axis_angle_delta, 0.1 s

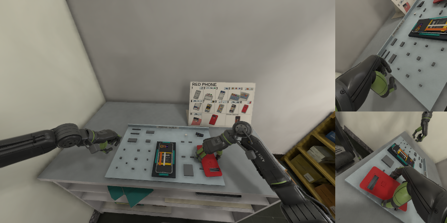R 425 -176 25, 0 2 -100, -12 99 2, 73, tips 15 1 124, 24 89 125, 6 90 125, -10 40 61, -21 40 55. L 421 299 71, 0 0 -100, -90 43 -1, 5, tips 17 -32 107, 18 -61 108, 6 -43 75, -10 -40 67, -21 -39 60. Base. Camera 108 7 559, 79 6 -61, 7 -100 0

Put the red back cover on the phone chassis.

right position: 0.0 0.0 0.0; gripper: 5.8; thumb: 0.1 1.3 0.0; index: 0.0 -0.6 0.1; middle: 0.0 -0.5 0.0; ring: 0.0 0.0 -0.2; little: 0.0 0.0 -0.1
left position: 0.0 0.0 0.0; gripper: 0.5; thumb: 0.0 0.0 0.0; index: 0.0 0.0 0.0; middle: 0.0 0.0 0.0; ring: 0.0 0.0 0.0; little: 0.0 0.0 0.0
base: 0.0 0.0 0.0
